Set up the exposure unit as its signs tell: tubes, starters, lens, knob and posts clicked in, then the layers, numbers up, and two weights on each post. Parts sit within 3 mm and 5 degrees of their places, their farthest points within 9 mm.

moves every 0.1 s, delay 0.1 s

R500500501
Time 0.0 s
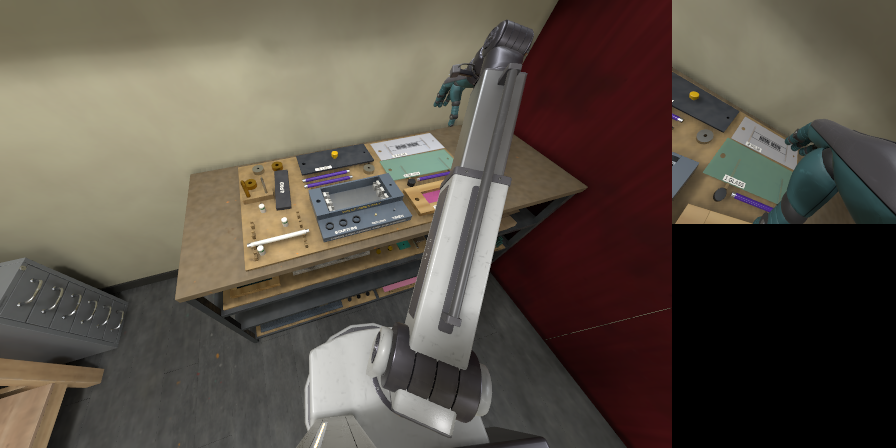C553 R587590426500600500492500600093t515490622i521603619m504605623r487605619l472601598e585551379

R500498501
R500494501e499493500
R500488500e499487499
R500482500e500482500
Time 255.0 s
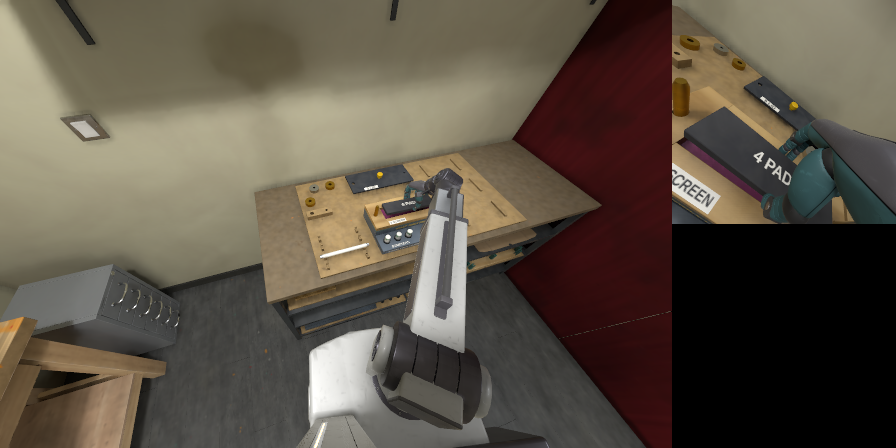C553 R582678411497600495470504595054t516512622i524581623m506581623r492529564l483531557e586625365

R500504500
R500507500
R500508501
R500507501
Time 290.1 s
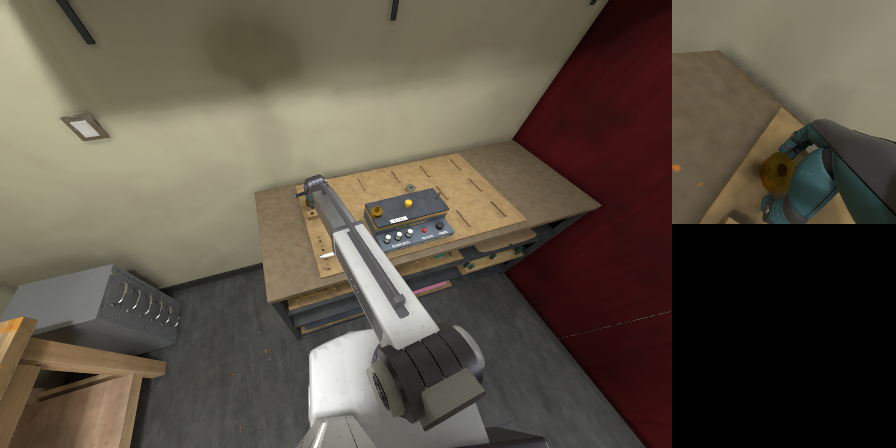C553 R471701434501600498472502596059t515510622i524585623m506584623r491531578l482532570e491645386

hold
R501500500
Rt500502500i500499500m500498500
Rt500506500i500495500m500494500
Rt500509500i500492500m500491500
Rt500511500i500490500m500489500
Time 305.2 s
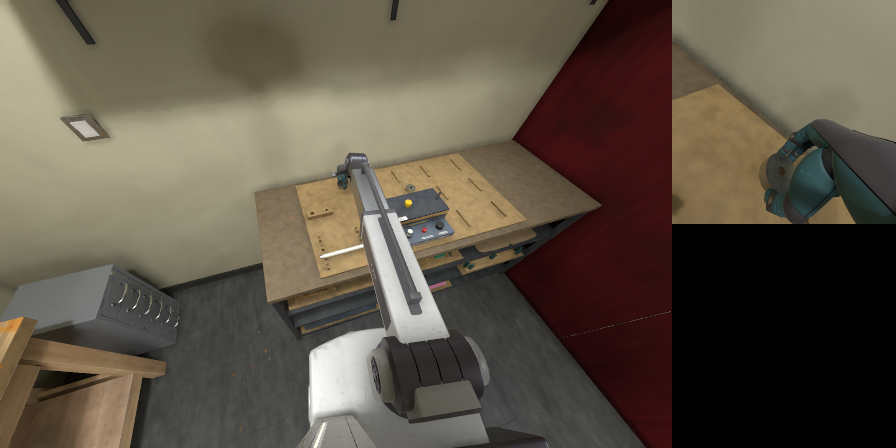C553 R512691452500600499472500596042t515518622i524575623m506575623r492528564l483531556e526638402

R551487487
R550488487
R550488488
R551487488
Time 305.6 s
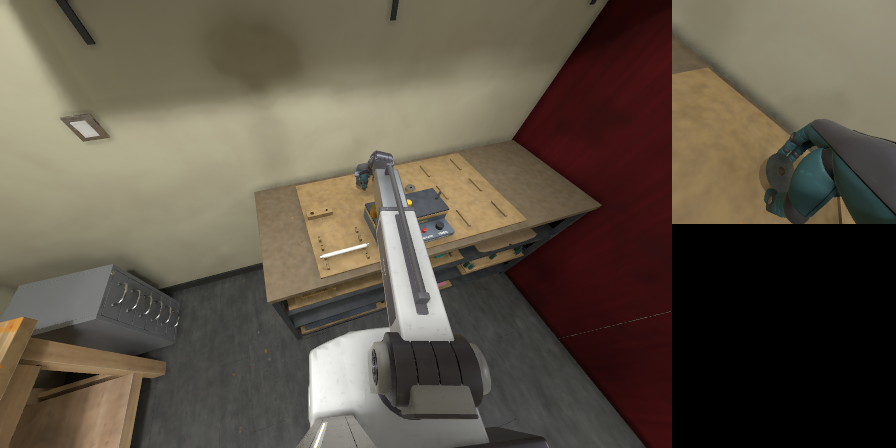C553 R534686447500600499472500596042t515518622i524575623m506575623r492528564l483531556e544633396

R551487487
R551487487
R551487488
R551488488
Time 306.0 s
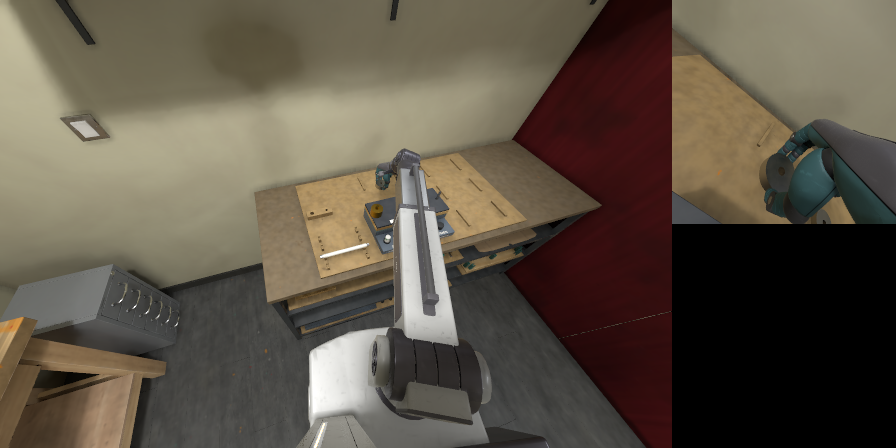C553 R556673436500600499471500596042t515518622i524575623m506575623r492528564l483531556e563622386

R550488488
R550487488
R550487487
R551488487
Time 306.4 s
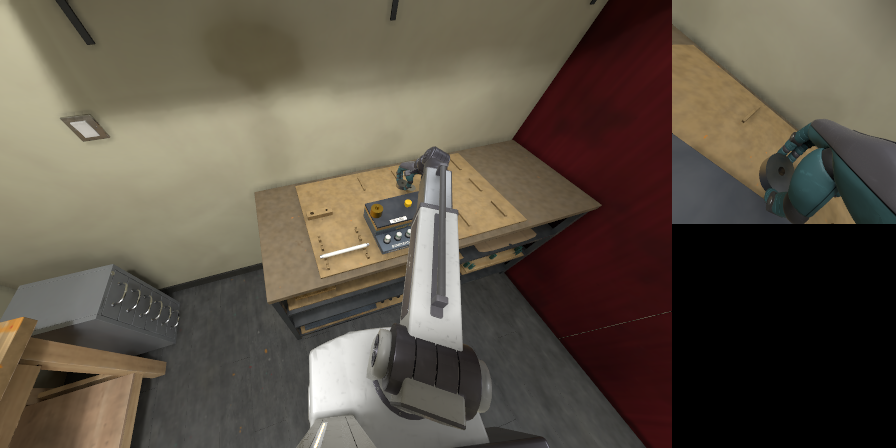C553 R578668431500600499471500596042t515518622i524575623m506575623r492528564l483531556e582617382

R551488488
R550487488
R550488488
R546491489
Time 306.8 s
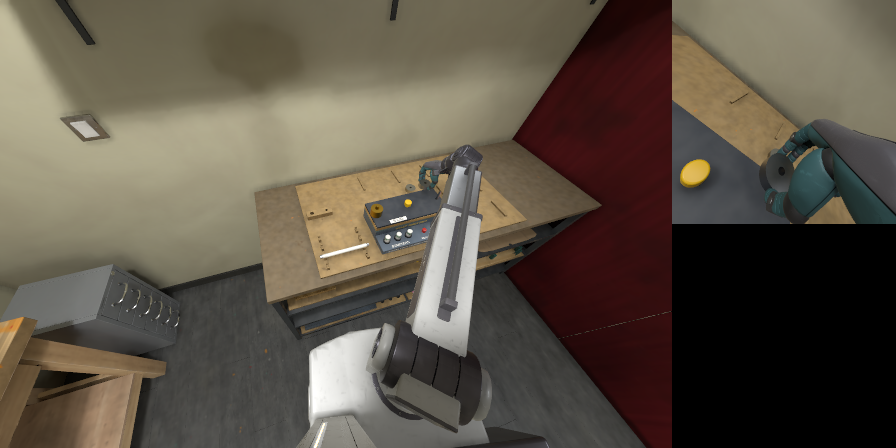C553 R600663425500600499471501596042t515518622i524575623m506575623r492528564l483531556e600613378

R532500492
R517509496
R506509499
hold
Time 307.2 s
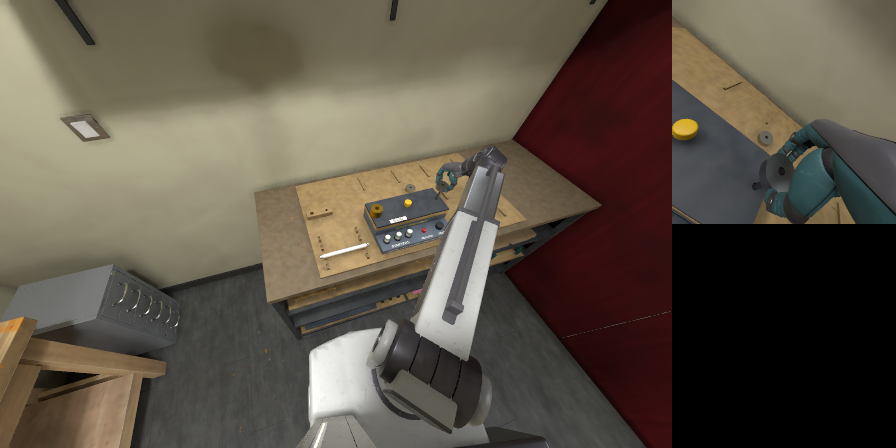C553 R614663421500600499471501596042t515518622i524575623m506575623r492528564l483531556e613613375

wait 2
R500499501
Ri500493499m500488496r500501499l501500501
R499499501
hold
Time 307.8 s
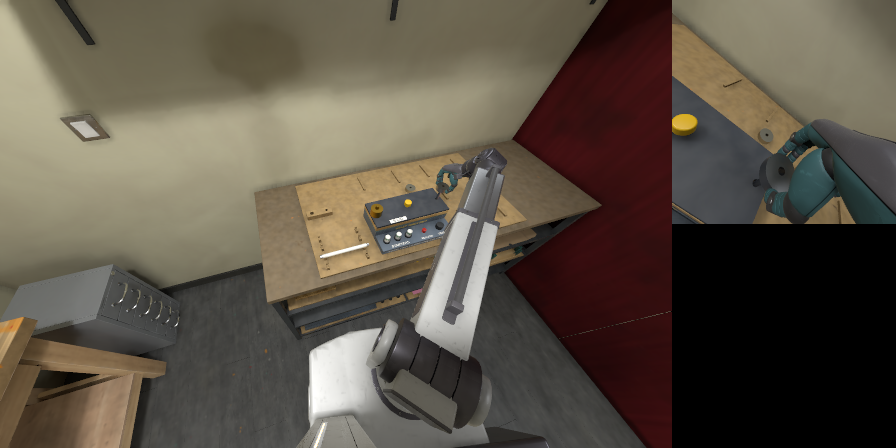C553 R615664421500600499471501596042t515518622i524575623m506575623r492528564l483531556e613614375

hold
hold
R499501499500500499500
R498504498501500498500
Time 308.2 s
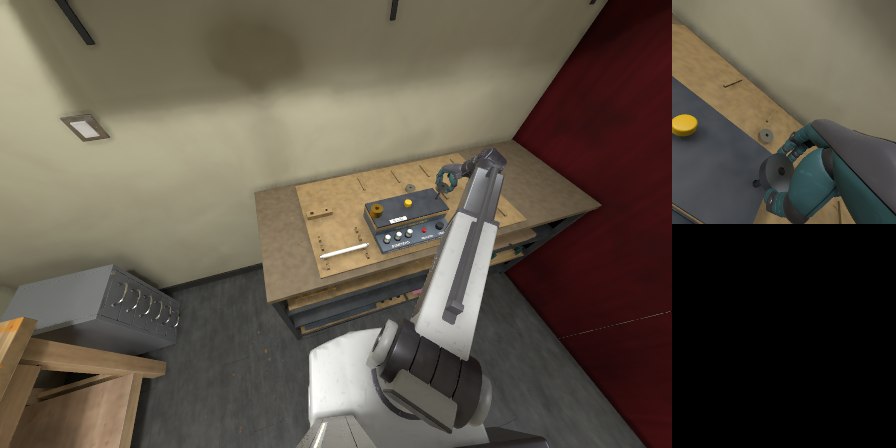C553 R615664421500600499471501596042t515518622i524575623m506574623r492529564l483531556e613614375

R499507499
R500509500
R500510500
R499509500
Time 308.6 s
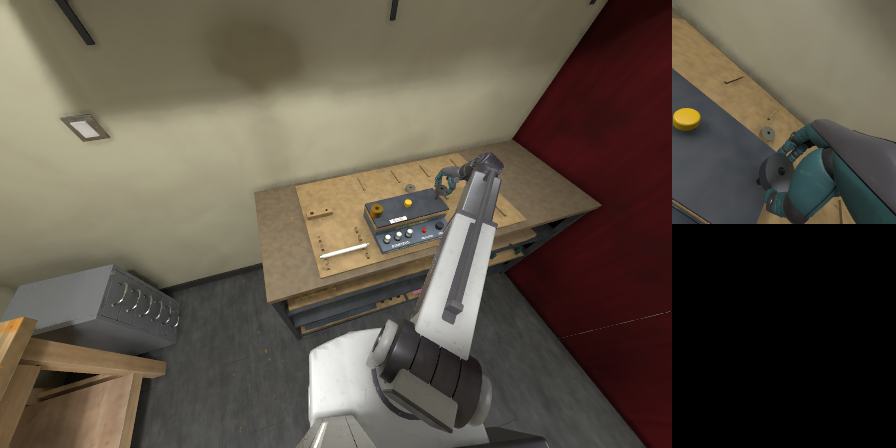C553 R615667421502600500471500596042t515518622i524575623m506574623r492529564l483531556e612616374

R499505501
hold
hold
R500499500
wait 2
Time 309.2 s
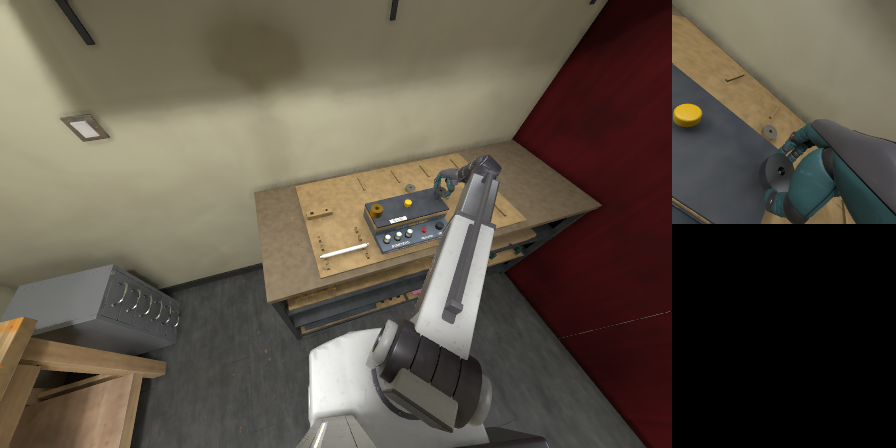C553 R614670421502600500471500596042t515518622i524575623m506574623r492529564l483531556e612619374

R500505501
R500512501
R499515501499500500500
R499515500
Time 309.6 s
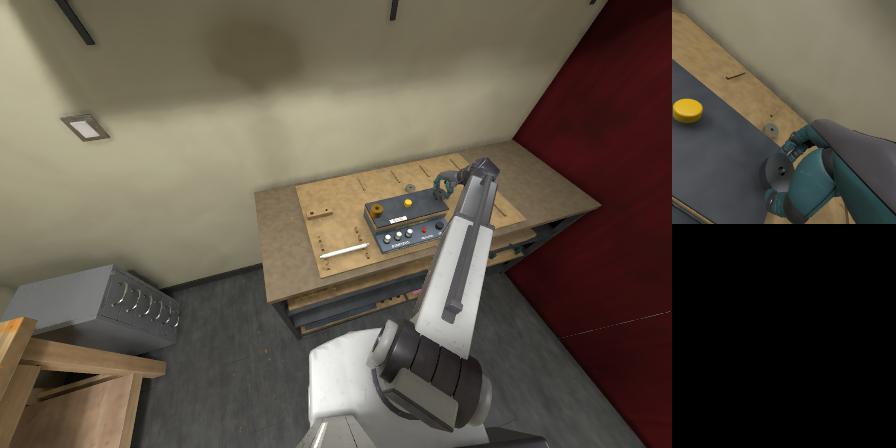C553 R615672421502600500471500596042t515518622i524575623m506574623r492529564l483531556e612621374

R500512500
R500509501
R500505501
hold
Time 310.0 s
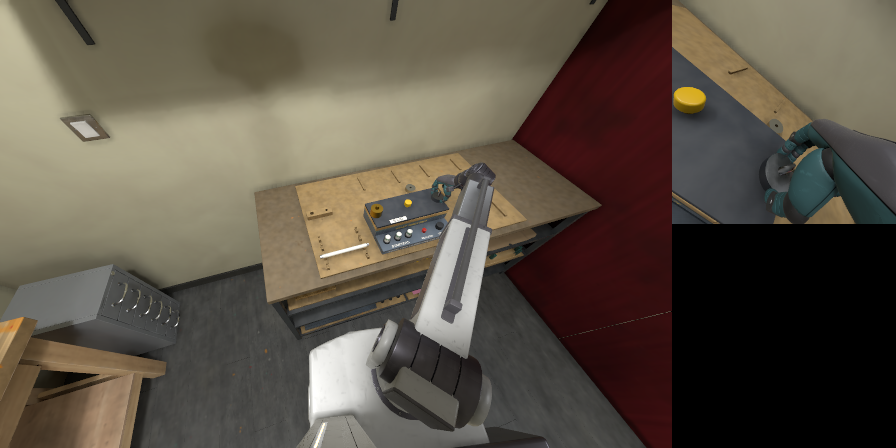C553 R614678421502600499471501596042t515518622i524575623m506574623r492529564l483531556e612625375

R499500500
hold
R500501500t501514497i499495499m500491497r500500499l500500501
Rt500505499i500498500m500497499
Rt500499500i500501500m500501500r499500500l501500500
Rr499500500l501500500
Rt500499500i500501500m500501500r500500499
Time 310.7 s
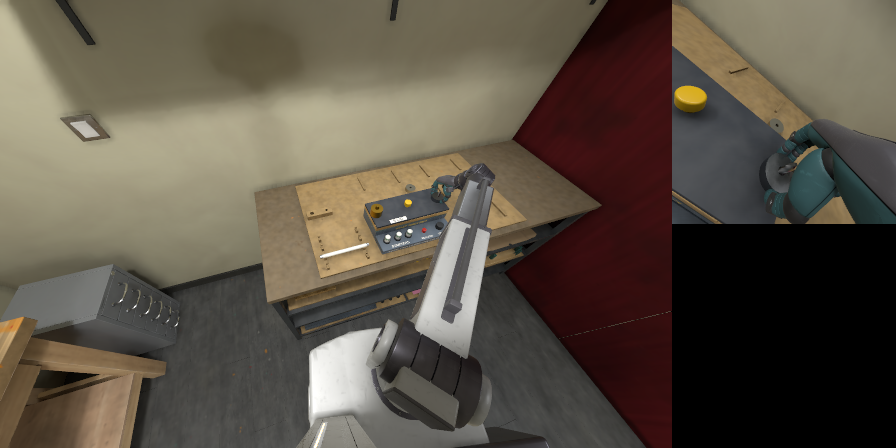C553 R615678421502600499471501596045t515516622i525576623m506576623r492529564l483531556e612626375

Ri500501500m500501500r501500500
Rt500497500i500503500m500503500
Rt500494500i500506500m500507500r500500503l500499504
Rt500495500i499506500l499500509
Rt500498500i499503500m500504500r499501509l499500507
R499499501i499501500l499502510
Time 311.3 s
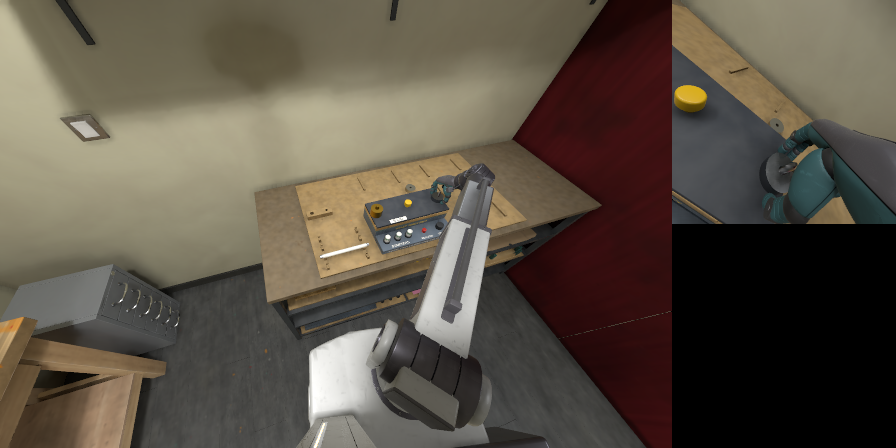C553 R615679421502600499471501596055t515511622i524582623m506582623r492529567l483530559e612626375

R499493501r499501504
R500486501r500501503l500501506
R500480501r500501503
R500478501r500501503l500501502
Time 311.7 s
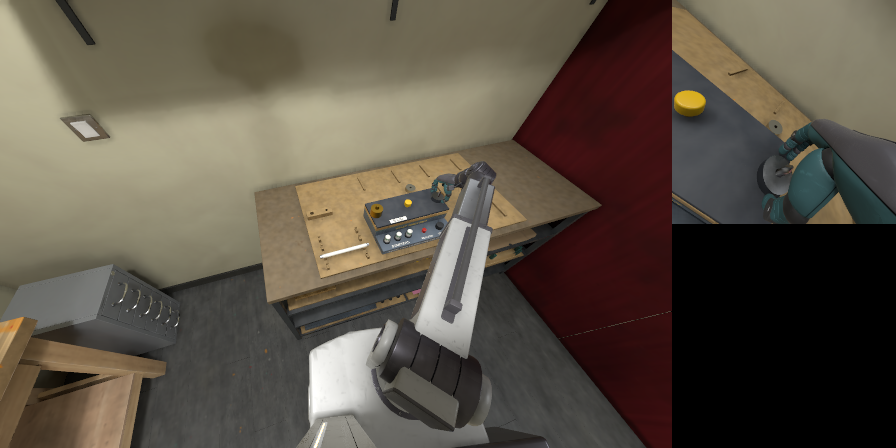C553 R614677421502600499471501596056t515512622i524583623m506583623r492530574l482532567e612624375

R499480500l500501502
R500484501
R500491501
hold
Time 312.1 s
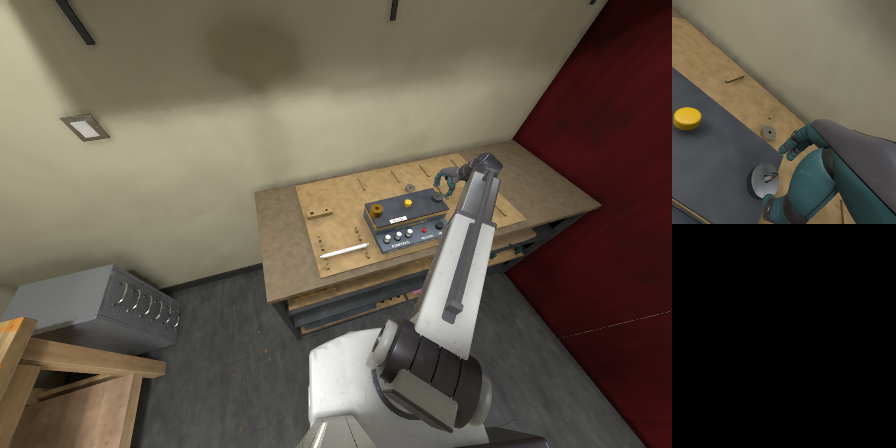C553 R614667421502600499471501596056t515512622i524583623m506583623r492531578l481532570e612616375

hold
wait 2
R499491501t500498500i500502500m500502500
R498483504
R493486516
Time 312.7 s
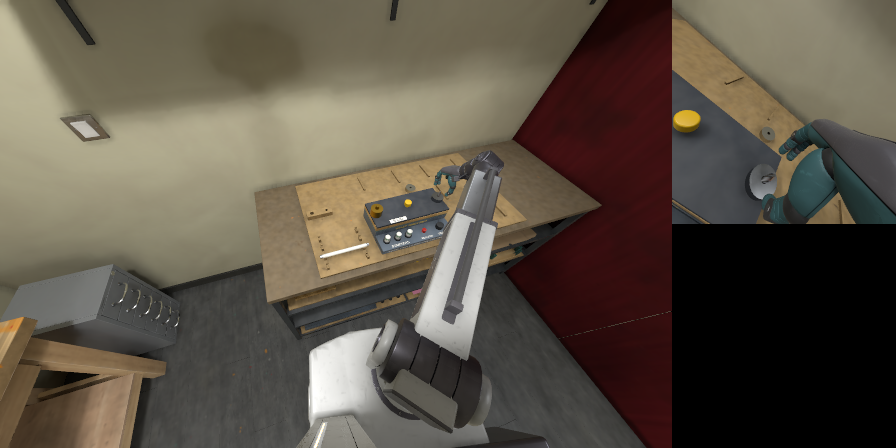C553 R614665421502600499471501596056t515512622i524583623m506583623r492531578l481532570e612614375

R487497529499500501500
R484512537
R483524538
R483529538
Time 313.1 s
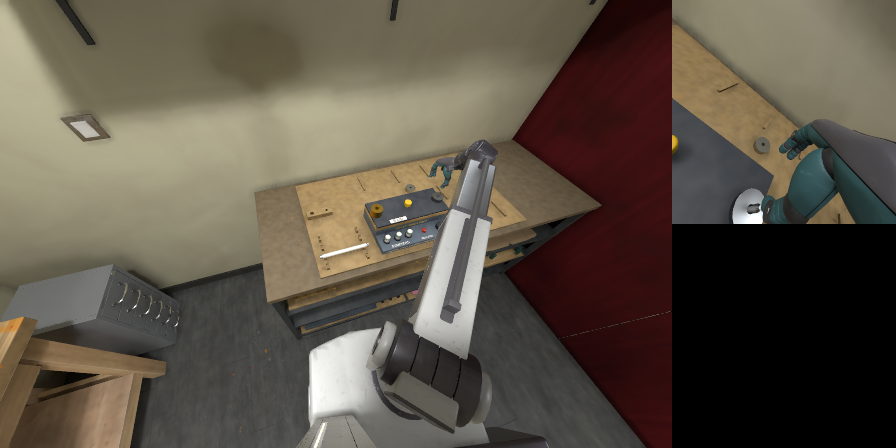C553 R610663431501600498471502596059t515510622i524584623m506585623r492531578l481532570e609613385

R482530538501500500500
R483531537
R484531535
R486535530
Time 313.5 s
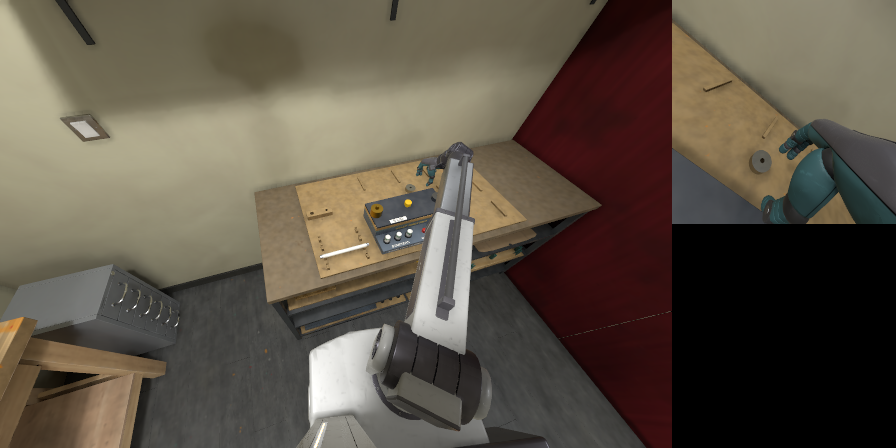C553 R602676447501600498471502596060t515510622i524585623m506585623r492531578l481532570e603624400

R490538522
R494532512
R497523505
R499512501
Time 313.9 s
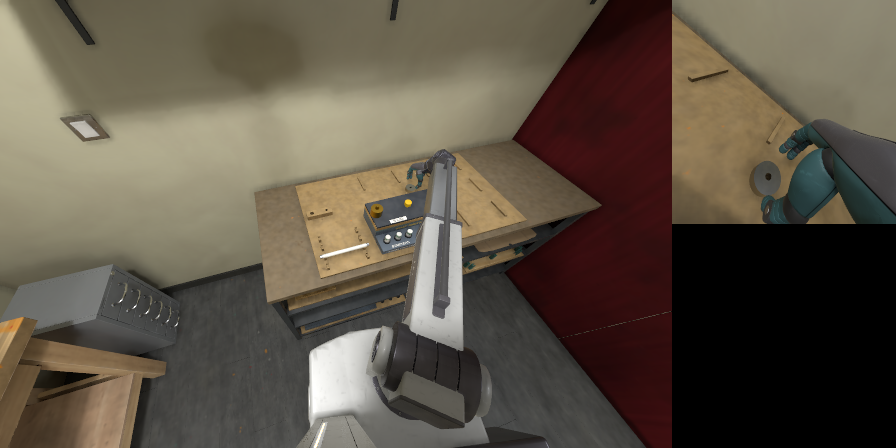C553 R597697461501600498472502596060t515510622i524585623m506585623r492531578l481532570e599644414

hold
hold
hold
hold
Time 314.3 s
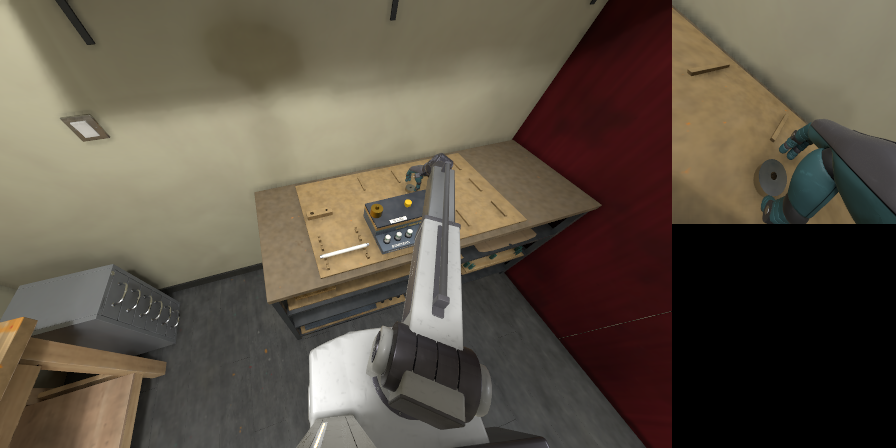C553 R597694457501600499471501596060t515510622i524585623m506585623r492531578l481532570e599640410

R501508501500501501500
R502515501
R502516501
R501512501
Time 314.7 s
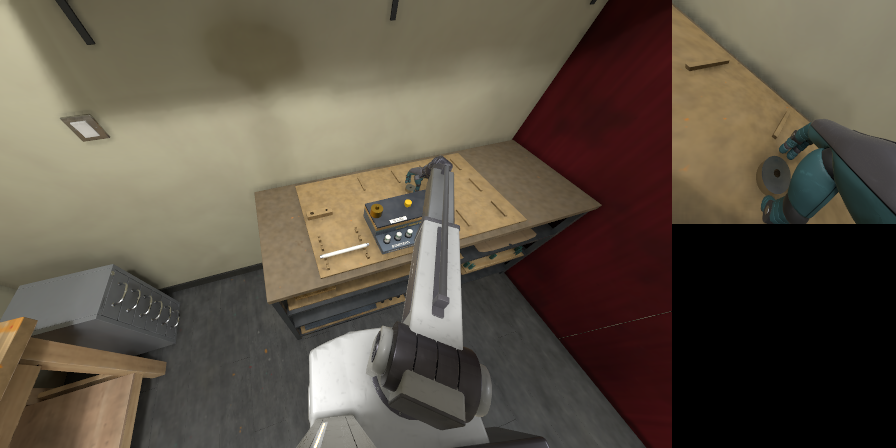C553 R598698458500600499472501596060t515510622i524585623m506585623r492531578l481532570e600643410

R500507500
hold
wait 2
Rt500503500i500494500m500496500
Rt500507500i500491500m500493500
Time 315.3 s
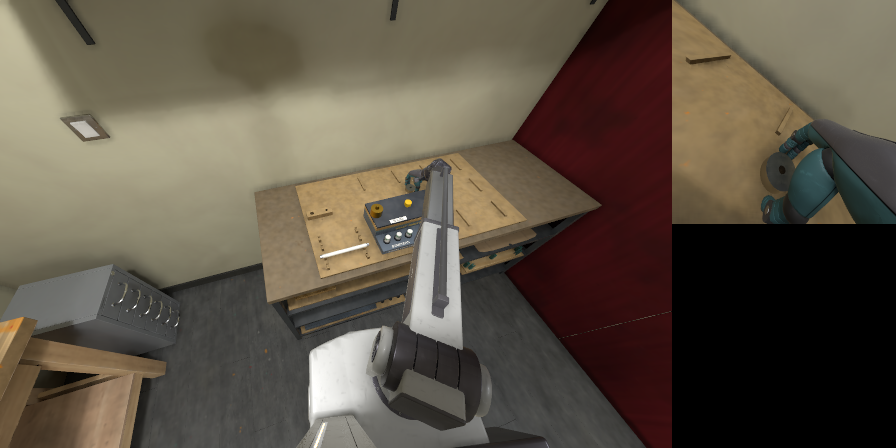C553 R598701458500600499472501596060t515510622i524585623m506585623r492531578l481532570e600646410

Rt500510500i500488500m500490500
Rt500510500i500499500m500490500
Rt500507500m500495500
Rt500496500i500499500m500500499
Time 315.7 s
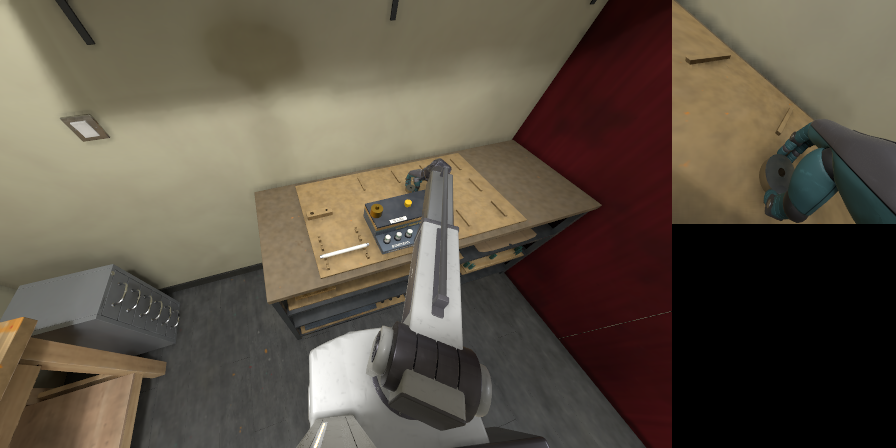C553 R598701458500600499472501596044t515517622i524577623m506576623r492531578l481532570e600646410

Rt500502499i500494500m500496499r500500498l501500499
Rt501509498i499491500m500492498r500499496l502499496
Rt501515497i499490499m500490498
Rt501515497i499492499m500492498r500499496l502499496
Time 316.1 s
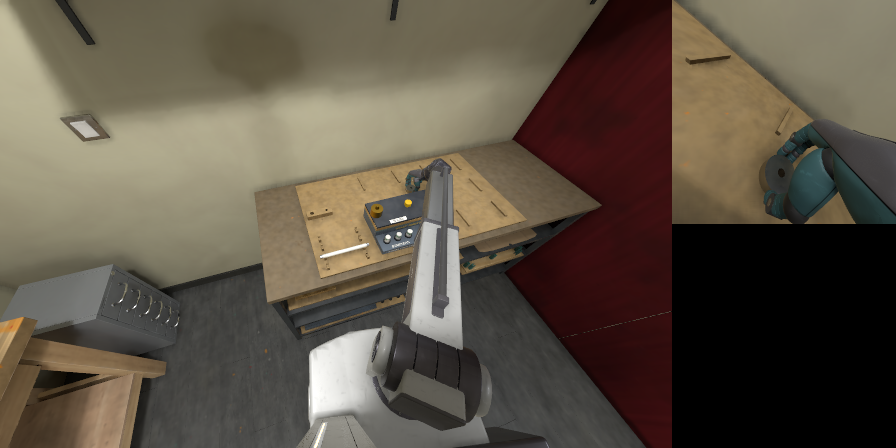C553 R598701458500600499472501596043t515517622i524575623m506574623r492531577l482532569e600646410

Rt501519496i499489499m500489498r500499496l502500496
Rr500499496l501500496
Rr500499496l501499496
Ri499490498r500499496l501499496
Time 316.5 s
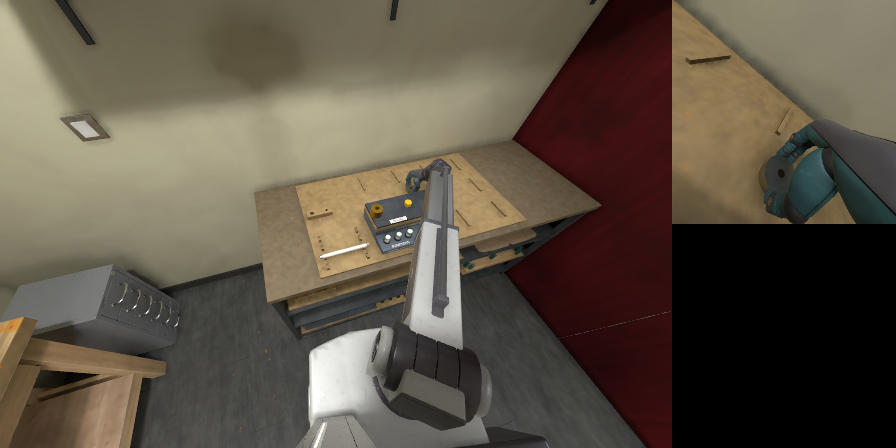C553 R598701458500600499472501596041t515517622i524574623m507573623r492530572l483531564e600646410

Rr500499496l501500496
R500495501r500499496
R500487501r500499496
R500475499r500500496l500500498
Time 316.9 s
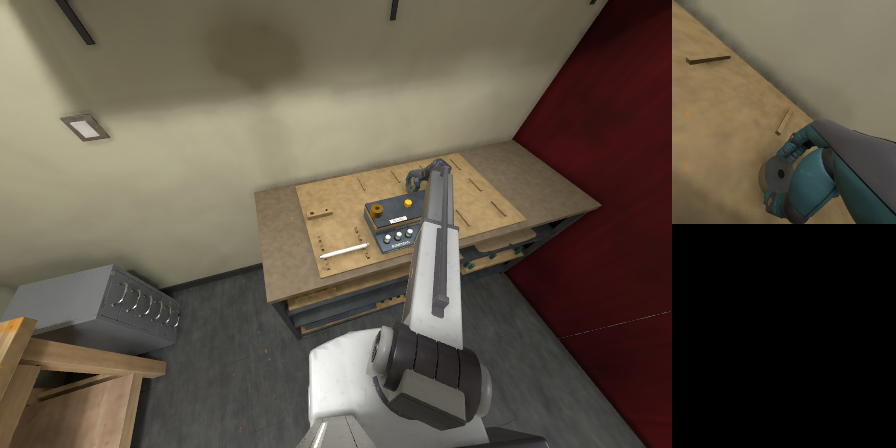C553 R598700458500600499472501596041t515517622i524573623m507572623r492528568l484531559e600645410

R502463495
R505456489
R509455481
R512458473m499490497r499501498
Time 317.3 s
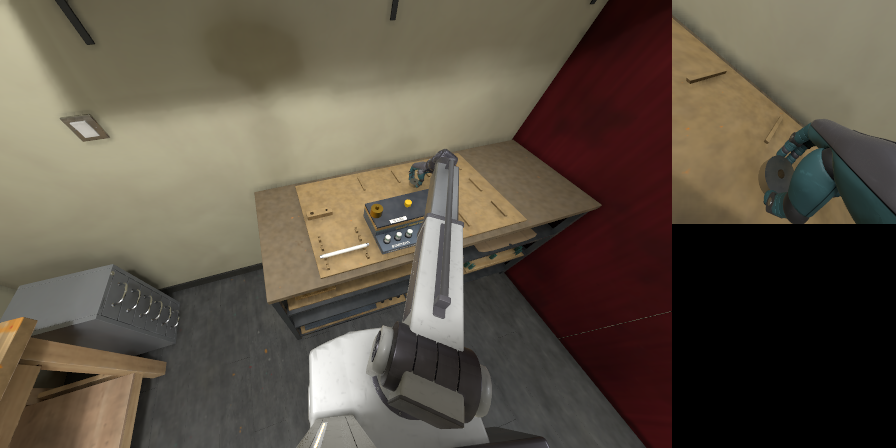C553 R599693460500600499473501596041t515517622i524573623m507572623r492528565l483531557e600640412

R515465466
R518470461
R519473458
R519476458
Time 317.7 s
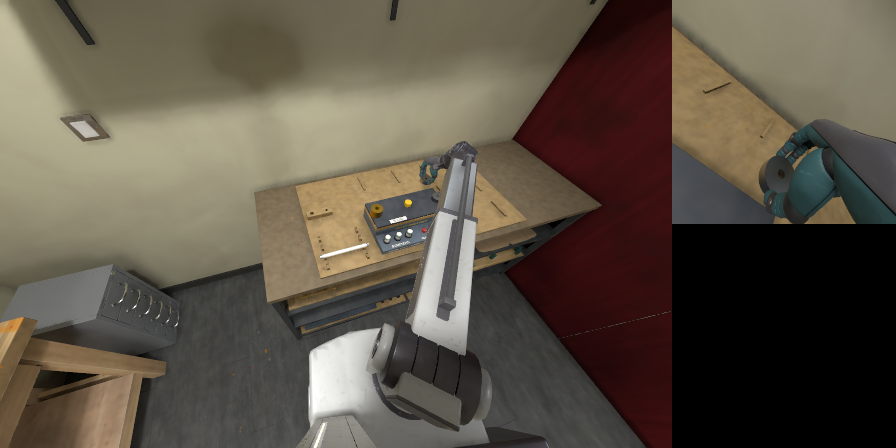C553 R604672444500600499472501596041t515517622i524573623m506572623r492529564l483531556e606619394

R519477459
R516485466
R510500478
R505508490
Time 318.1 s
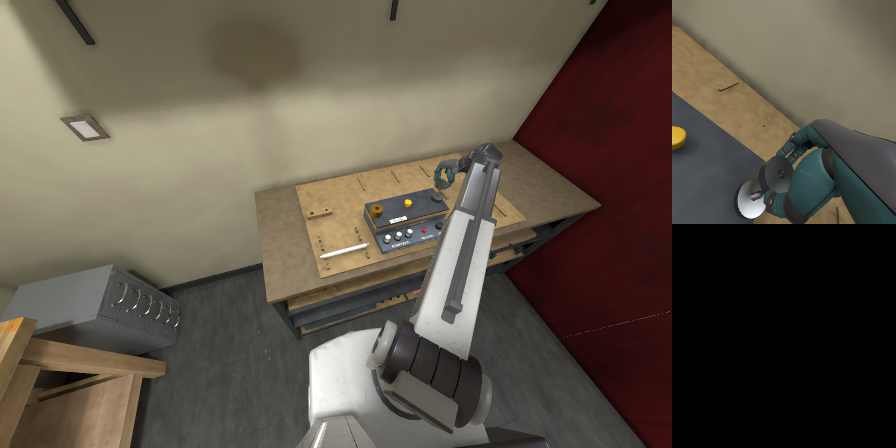C553 R613661424500600499472500596041t515517622i524573623m506572623r492529564l483531556e612612378

R502505497
R500501500
hold
hold
hold
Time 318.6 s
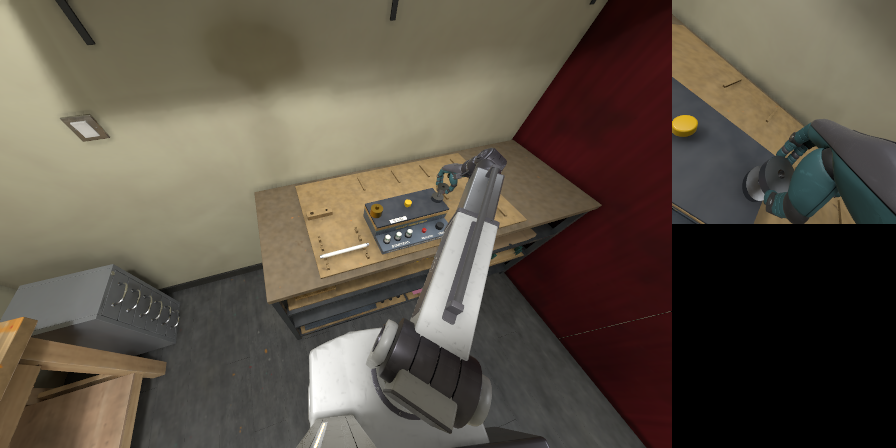C553 R615664421500600499472501596041t515517622i524573623m506572623r492529564l483531556e613614375

R498501501500499500500
R497503500
R498506500
R499508501
R500509501
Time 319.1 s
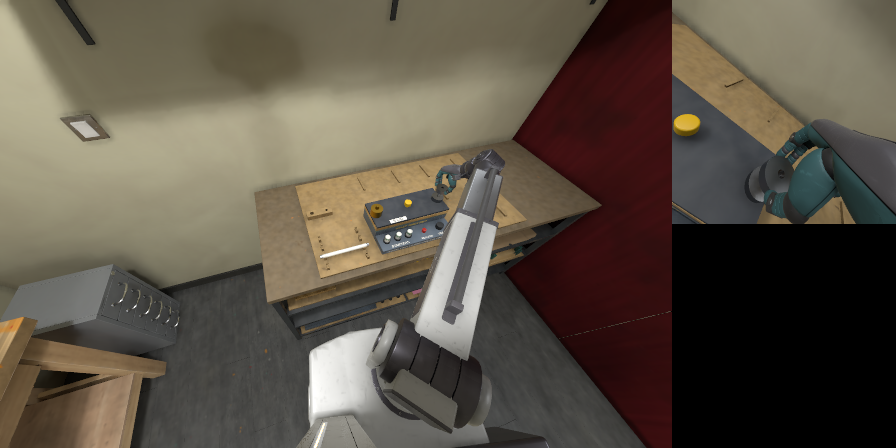C553 R614665421500600499471501596041t515517622i524573623m506572623r492529564l483531556e613615375

R500509500
R500505500
hold
hold
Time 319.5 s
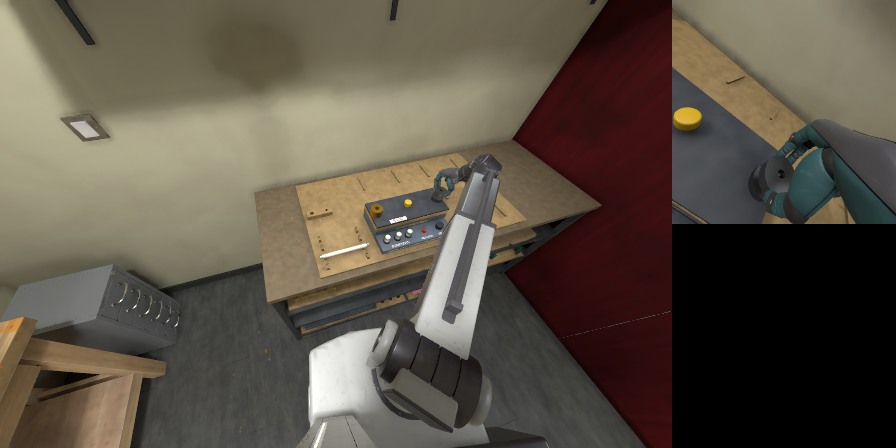C553 R614669421500600499471501596041t515517622i524573623m506572623r492529564l483531556e613618375

R499504501
R499509501
R500510501
R500508500
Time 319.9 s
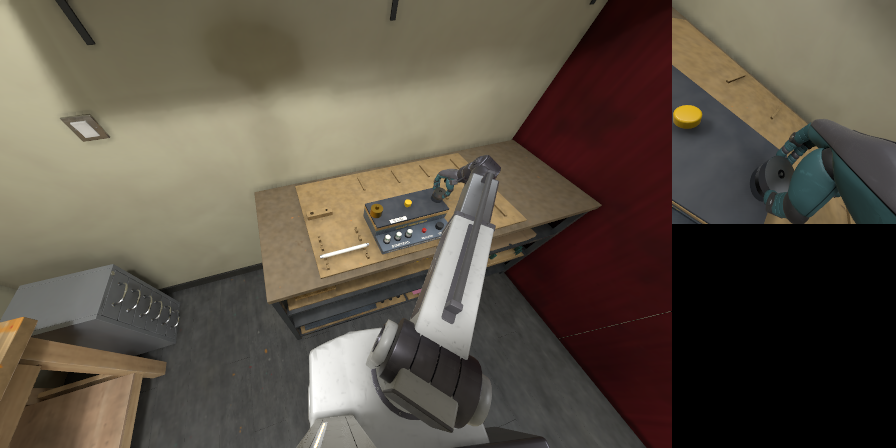C553 R614671421500600499471501596041t515517622i524573623m506572623r492529564l483531556e612620375

hold
R499501500
hold
hold
